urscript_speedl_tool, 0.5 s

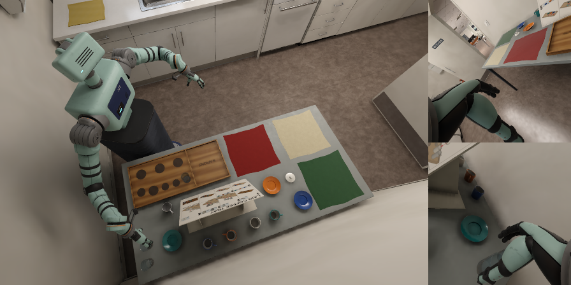R -365 1091 -47, 0 100 1, 70 0 -72, 72, tips 13 -3 105, 18 81 106, 3 81 105. L -140 1013 838, 0 100 0, -98 0 17, 81, tips 13 10 103, 18 -89 104, 3 -89 105. Base. Camera 2066, -2 92 40, 100 2 0

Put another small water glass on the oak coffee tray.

speedl(in_tool([-0.089, 0.040, 0.100, 0.00, 0.00, 0.00]), a=5) # right
rq_move(26) # right
set_thumb([0.000, 0.000, 0.000]) # right
set_index([0.000, 0.000, 0.000]) # right
set_middle([0.000, 0.000, 0.000]) # right
speedl(in_tool([0.001, 0.000, 0.000, 0.00, 0.00, 0.00]), a=5) # left
rq_move(0) # left
set_thumb([0.000, 0.000, 0.000]) # left
set_index([0.000, 0.000, 0.000]) # left
set_middle([0.000, 0.000, 0.000]) # left
set_base([0.000, 0.000, 0.000])
